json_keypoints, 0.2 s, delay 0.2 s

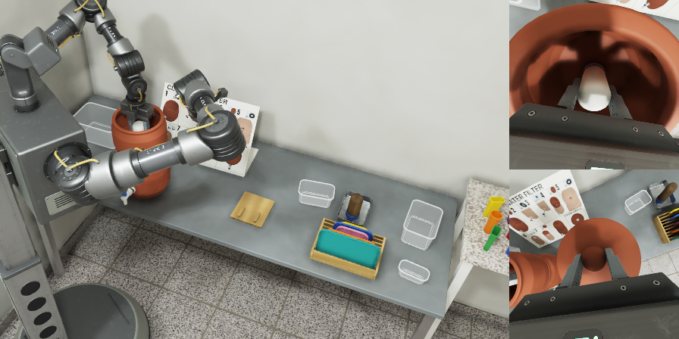R 569 -159 433, 49 19 -85, 36 -93 0, 41. L 442 149 282, 0 0 -100, 48 -88 0, 48. Base. Camera -226 -1240 1523, 49 54 -68, 78 -62 6
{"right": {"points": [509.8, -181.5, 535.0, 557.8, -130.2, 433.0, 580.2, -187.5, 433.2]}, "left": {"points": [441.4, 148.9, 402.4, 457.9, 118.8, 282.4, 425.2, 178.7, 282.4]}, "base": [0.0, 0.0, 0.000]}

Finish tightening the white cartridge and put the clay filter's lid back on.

{"right": {"points": [508.7, -181.5, 536.4, 558.7, -134.8, 434.6, 577.5, -182.9, 434.8]}, "left": {"points": [441.4, 148.6, 403.7, 462.8, 113.4, 283.7, 419.8, 183.5, 283.6]}}
